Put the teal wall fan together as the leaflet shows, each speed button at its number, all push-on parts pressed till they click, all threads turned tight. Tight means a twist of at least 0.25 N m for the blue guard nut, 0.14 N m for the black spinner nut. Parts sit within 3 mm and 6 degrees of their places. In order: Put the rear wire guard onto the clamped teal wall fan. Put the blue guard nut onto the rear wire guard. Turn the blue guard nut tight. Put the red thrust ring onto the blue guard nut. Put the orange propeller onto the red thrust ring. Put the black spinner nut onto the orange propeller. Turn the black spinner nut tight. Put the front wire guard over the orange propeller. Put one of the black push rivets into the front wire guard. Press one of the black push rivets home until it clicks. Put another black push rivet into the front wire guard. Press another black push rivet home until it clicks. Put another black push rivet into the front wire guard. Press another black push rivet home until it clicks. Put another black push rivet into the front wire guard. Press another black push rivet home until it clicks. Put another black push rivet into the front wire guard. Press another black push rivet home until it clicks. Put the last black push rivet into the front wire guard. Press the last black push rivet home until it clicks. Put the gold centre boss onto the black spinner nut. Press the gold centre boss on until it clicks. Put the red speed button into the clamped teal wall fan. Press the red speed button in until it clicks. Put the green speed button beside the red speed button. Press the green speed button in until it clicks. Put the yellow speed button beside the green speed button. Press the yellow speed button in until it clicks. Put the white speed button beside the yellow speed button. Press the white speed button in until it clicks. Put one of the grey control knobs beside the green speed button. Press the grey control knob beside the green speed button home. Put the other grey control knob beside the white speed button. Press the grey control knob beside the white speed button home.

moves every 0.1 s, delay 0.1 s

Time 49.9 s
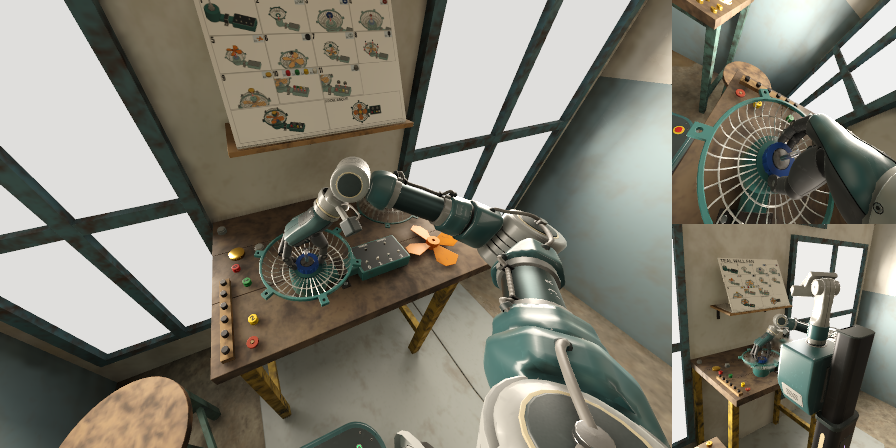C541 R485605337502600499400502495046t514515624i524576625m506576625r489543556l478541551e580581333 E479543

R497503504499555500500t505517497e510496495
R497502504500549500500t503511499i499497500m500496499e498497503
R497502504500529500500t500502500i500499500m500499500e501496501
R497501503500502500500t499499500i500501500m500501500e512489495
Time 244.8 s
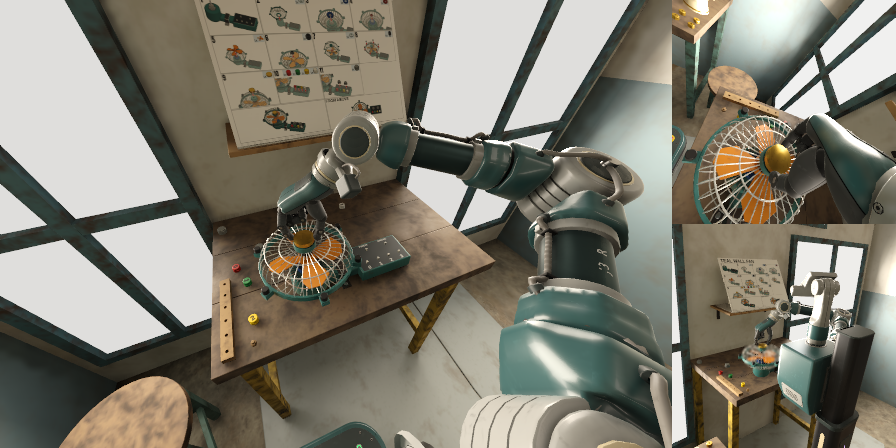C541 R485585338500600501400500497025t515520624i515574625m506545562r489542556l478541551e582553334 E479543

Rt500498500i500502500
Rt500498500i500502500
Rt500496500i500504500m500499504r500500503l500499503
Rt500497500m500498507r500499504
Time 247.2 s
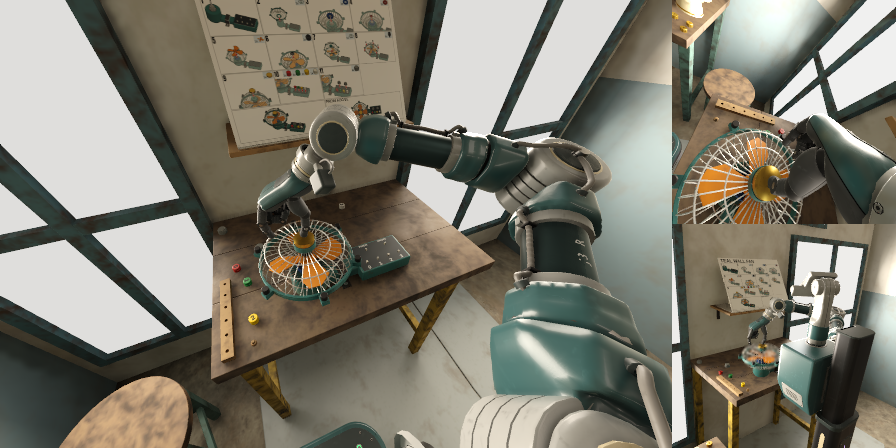C541 R477582337500600501400501496033t513513624i515579625m506543574r490540566l479539559e575551339 E479543

R499506506t504502501e524490484
R499498507t506503502e525486483
R499494507e525487483
R498494506t506502501
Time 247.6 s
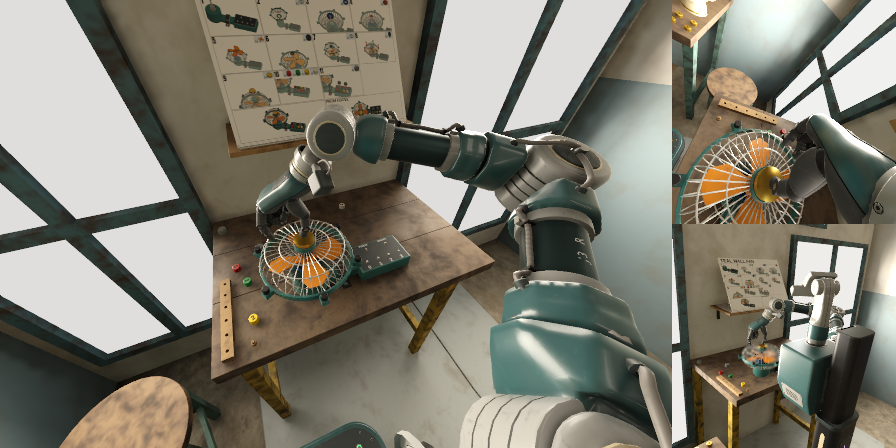C541 R477582337502600501400502496033t512514624i515579625m506543574r490540566l479539559e574550338 E479543

hold
Rt499500499
Rt498499499
hold
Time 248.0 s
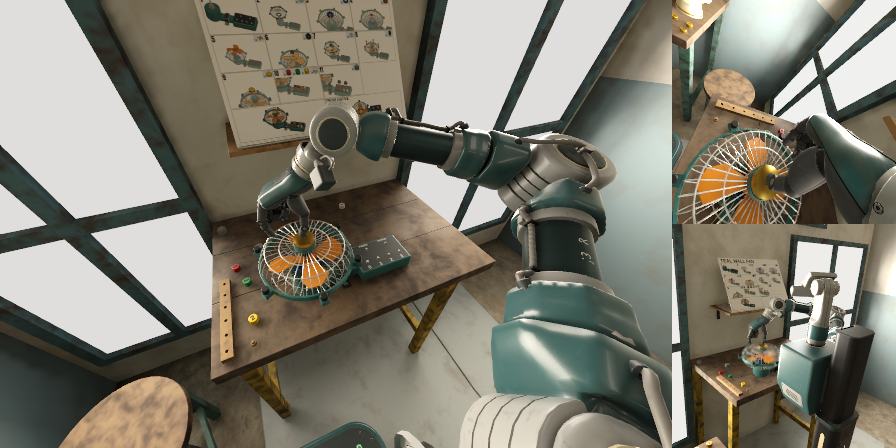C541 R477581337500600501400500497031t517515625i515579625m506543574r490540566l479539559e575550338 E479543

R497496502t499503500i501497500
R496489502499501500500t499505500i500495500
R494482503499503500500i500495500
R487482504499510500500t500504500i500495500
R480488506499518500500t500504500i500496500
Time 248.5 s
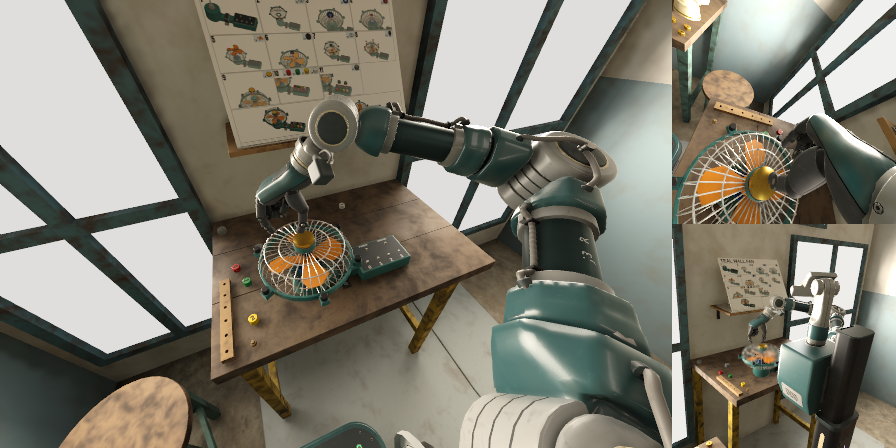C541 R476577337500600500400500500025t515519624i515575625m506543574r490540566l479539559e574547338 E479543

R471497508499527500500t500501500i500498500
R465505510500534501500t500507499i501492499m500500499r500500499l500500499
R462510510500538501500t500501500i500498500m500500501r501500500l501500500
R461513510499540500500t501508499i501492499m500500499r500500499l500500499e471461499
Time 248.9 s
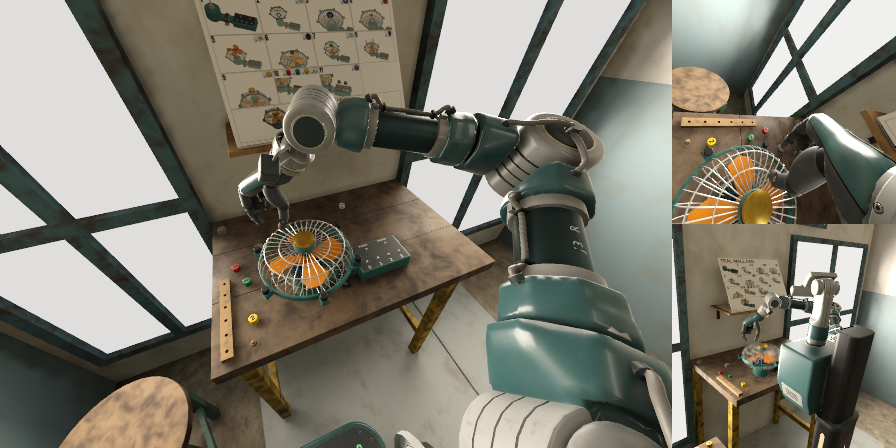C541 R466578340501600500408501539017t515524624i516569625m506543573r490540565l479539559e563541341 E479543

R462517510499540500500t500498500i500503500m500500501r500500501l500500501e462462499
R463521510500540500500i499503500e456466498
R465526510500540500500t499496501e451473497
R466529510500540500500e447478496
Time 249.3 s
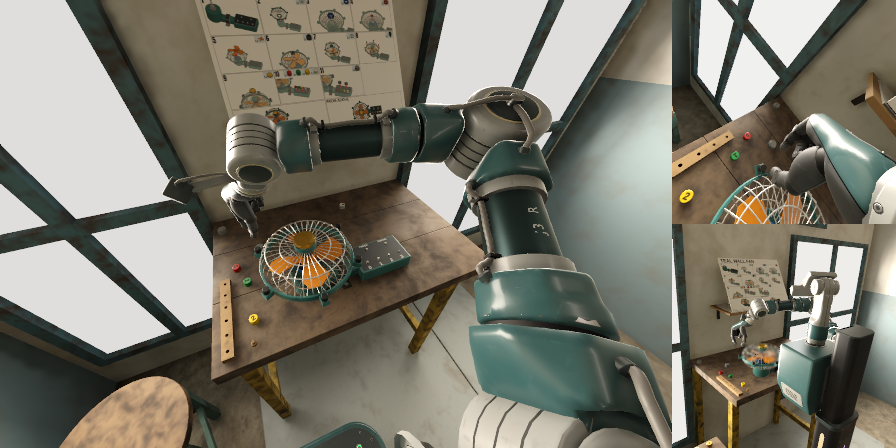C541 R454585343501600499437501577017t515524624i516569625m506543574r490540566l478539560e548536344 E479543

R468532510500539501500e446483494
R469535509500538500500e446489492
R470537509500537500500e446494489
R470539508500536500500
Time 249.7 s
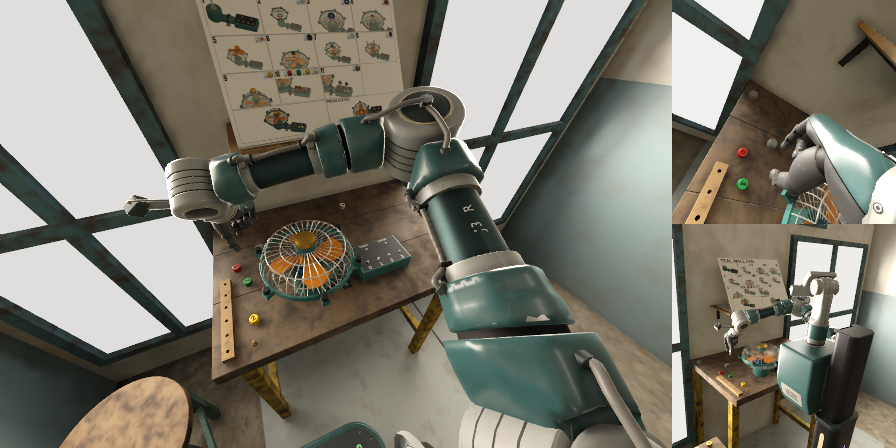C541 R443597347500600499486501599019t515523625i515570625m506543574r490540566l478539560e523538344 E479543

R473538509500530501500
R479537508499522501500
R487533506499513500500
R492528503
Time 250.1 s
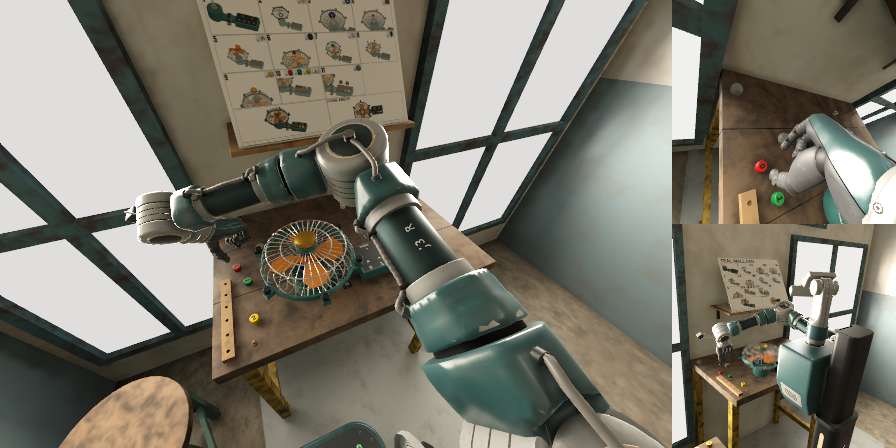C541 R434614350499600500530500595019t515523625i515570625m506543574r490540566l478539560e502550340 E479543

R495517503
hold
hold
R495502502
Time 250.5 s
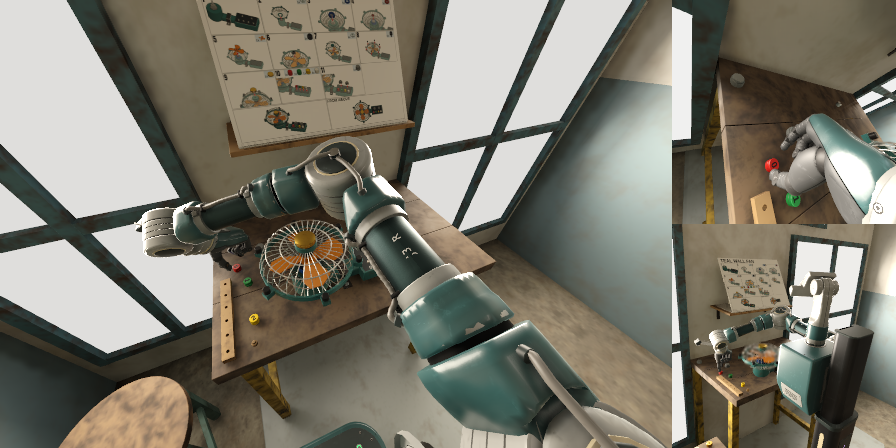C541 R434619350500600500532500595019t515523625i515570625m506543574r490540566l478539560e501552340 E479543

hold
R494505501
R494508499
R494513498
R495515498t500505500i500498500
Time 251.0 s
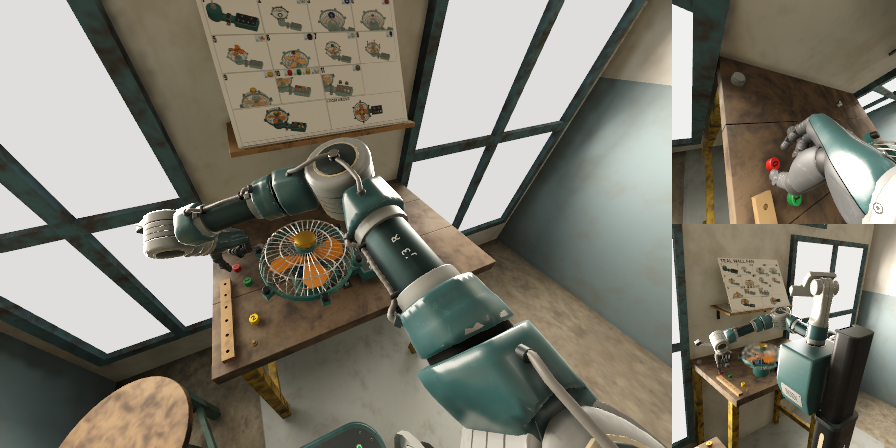C541 R434620349500600500532500595019t515523625i515570625m506543574r490540566l478539560e501553340 E479543

R495514499499500499500t500507500i500496500e503483499
R495509501t500507500i500496500
Rt500506500i500496500
R495503502t500505500i500496500
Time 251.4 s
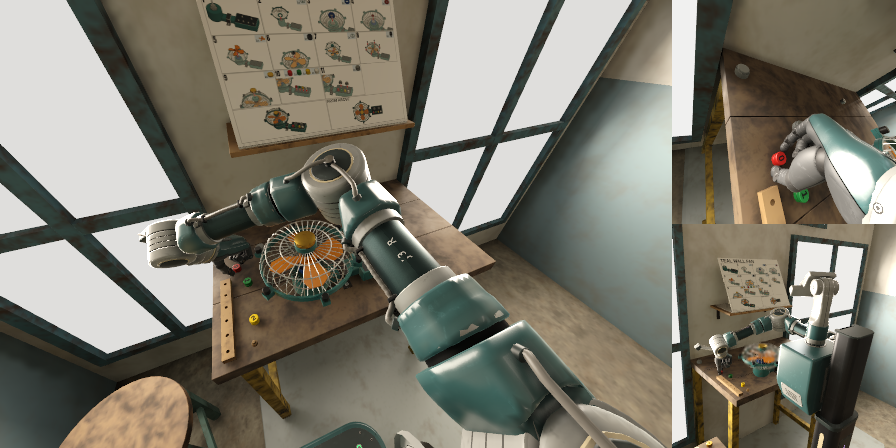C541 R434625348501600500531500595012t515529625i515567625m506543574r490540566l478539560e500554340 E479543

Rt500505500i500496500
Rt500503500i500498500
Rt501506498i501494499m500500499r500500499l501500499
Rt501512495i502488496m500500497r500500497l501500497
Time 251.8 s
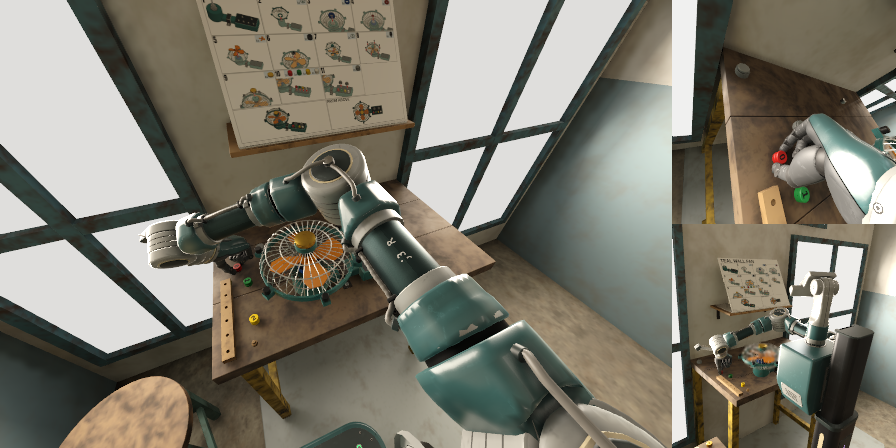C541 R434625348501600500531500595007t515533625i515565626m506543574r490540566l478539560e500555340 E479543

R495503501t502517494i503483494
Rm500500497r500500497l501500497
R495501502m500500497r500500497
R495493502m500500497r500500497l500500498
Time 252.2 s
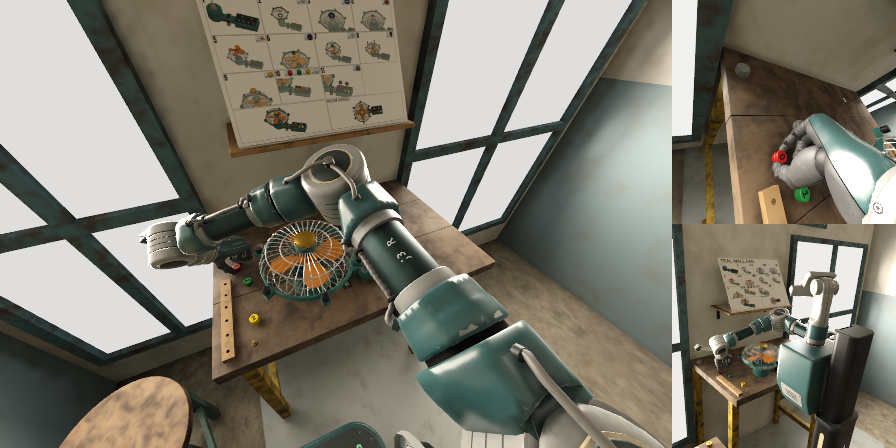C541 R434625348501600500531500595004t515534624i516563625m506543570r490540562l479539556e500555340 E479543

R497483502499500500500m500500497r500500497l500500498
R505472504499496500500
R514464507499493501500m500500497r500501497l500501498e536453505
R524457511499488501500e550447505
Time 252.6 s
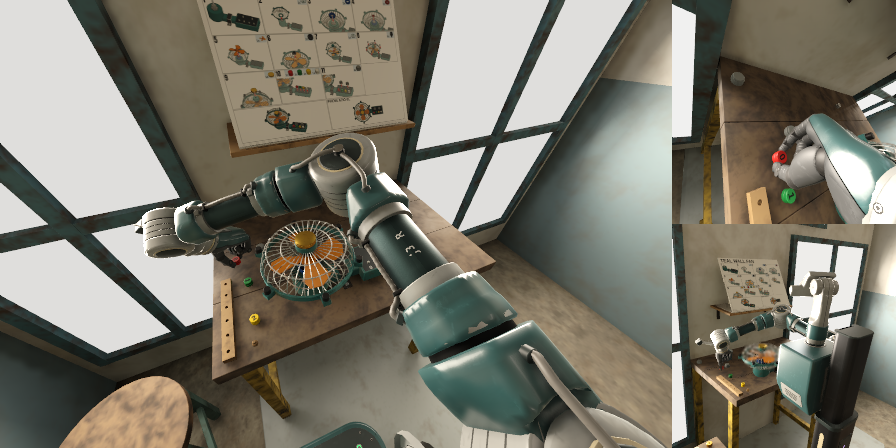C541 R437614350500600500526500596005t515534624i516563625m507543567r490540559l479540554e506548341 E479543

R530454514499485501500m500500497r500501498l500501498
R536454516499484500500
R538456516499483501500m500501498r500501498l500501499
R541459514499482501500e580463490
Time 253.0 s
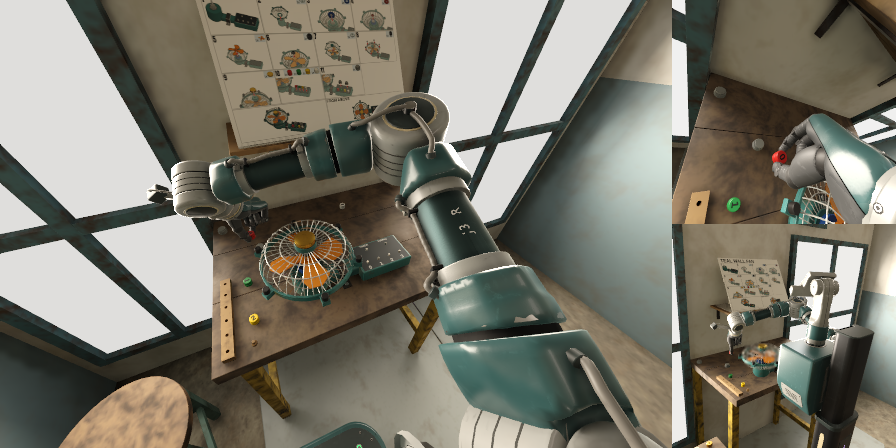C541 R451597355500600500508500600005t515534624i516563625m507543564r490541557l478541552e523539344 E479543

R544464513499481501500e584469484
R548471510499481500500m500501499r499501499l500501499e588479479
R552479508499481500500e592490473
R555487506499480501500e593501466
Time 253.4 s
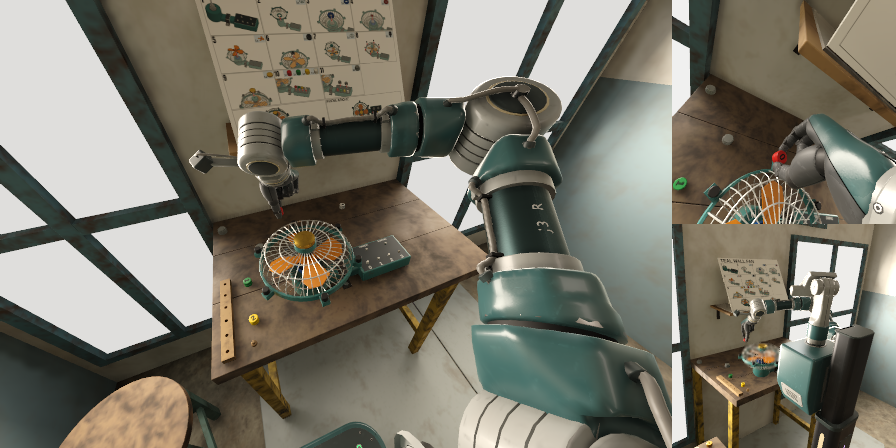C541 R471583360499600500481500598005t515534624i516563625m507545563r490542556l478542551e551534342 E479543

R557495503499480501500e594510458
R557503500499480501500e591517450
R555510497499480500500
R552518493500479500500
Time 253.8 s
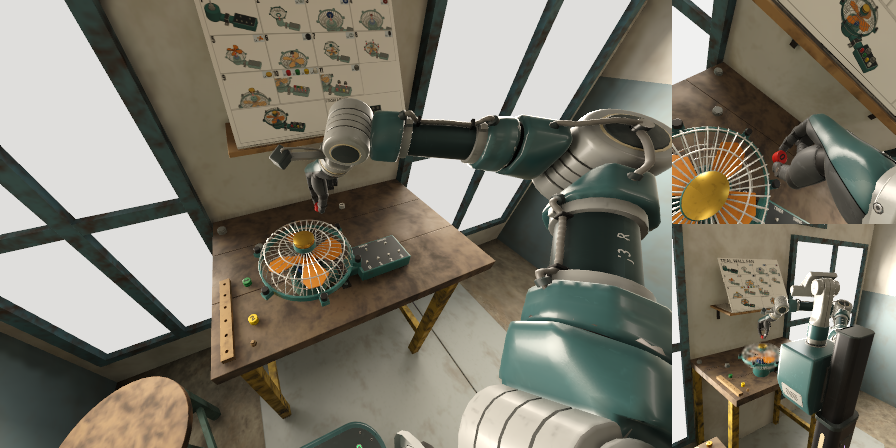C541 R495582360498600499455500589005t515534624i516563625m507545562r490543555l478542551e580540333 E479543

R548524489500478500500
R541530483500476500500
R534534479500475499500t503517494
R525538479500477499500
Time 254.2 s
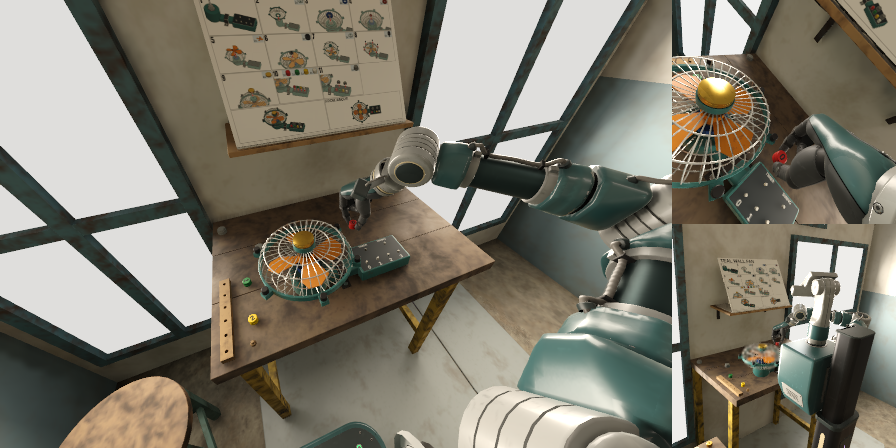C541 R514593354499600500429499571005t515534624i516563625m507545562r490543555l478542551e601553317 E479543

R517538482500480499500
R509534489500487499500
R504527496500494499500
R501515501499498500500
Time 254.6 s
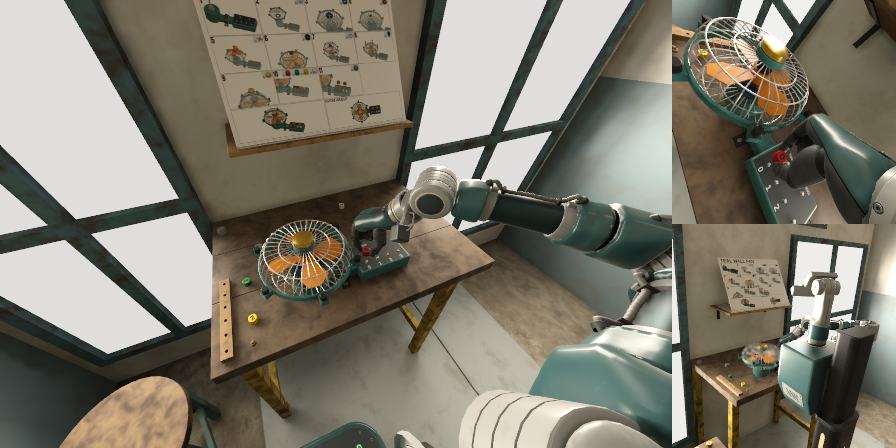C541 R521608347501600501415500552005t515534624i516563625m507545562r490543555l478542551e609559307 E479543

hold
hold
hold
R500502503500502500500
R501504503500503500500
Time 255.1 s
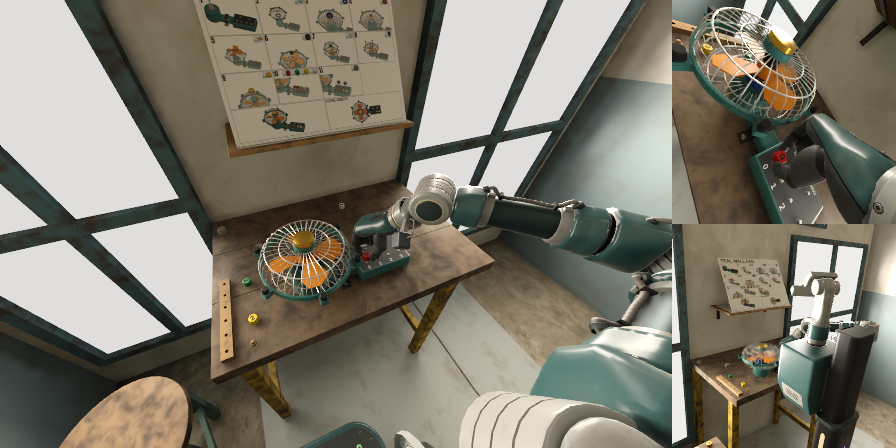C541 R522611347501600500414501551005t515534624i516563625m507545562r490543555l478542551e609560306 E479543

R501505503499504501500
R501504504499504501500
hold
R500501503
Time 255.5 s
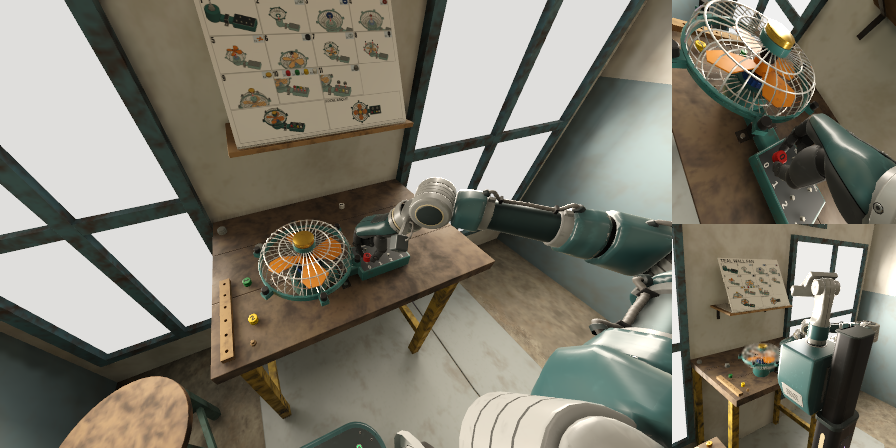C541 R522612347501600500417500555005t515534624i516563625m507545562r490543555l478542551e609561306 E479543

hold
hold
R499503502
R499505502t504516494
R499506503
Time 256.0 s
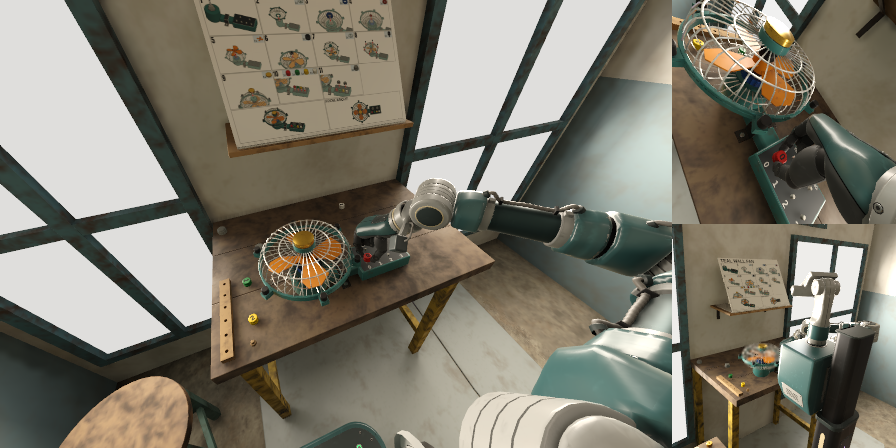C541 R522613347501600500417500556005t515534624i516563625m507545562r490543555l478542551e610561306 E479543

R499506503
hold
hold
hold
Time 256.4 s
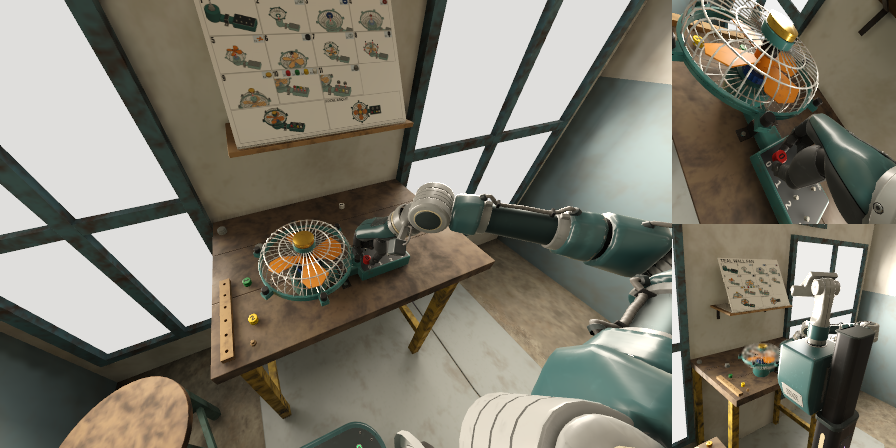C541 R522615347501600501417500556005t517534624i516563625m507545562r490543555l478542551e609561306 E479543

R499500502t501512496i501488496
R499498502t500504499i500496499
R500495502t500499500i500501500
R500493503i501501500
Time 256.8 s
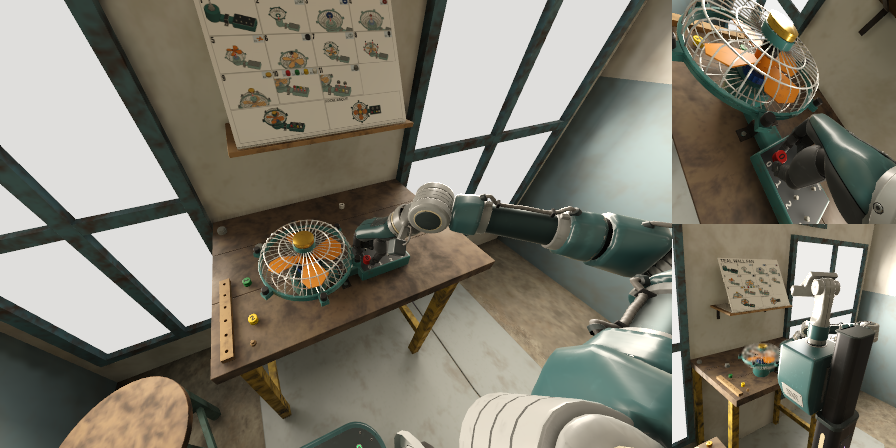C541 R522614347501600500417500556006t517534624i515564625m507545562r490543555l478542551e609561306 E479543

R499491503t501498500i501501500
R496491505t500498500i500502500
R489494509t500498500i500502500
R483499513t500497500i500501500m500499502r500499502l500499501
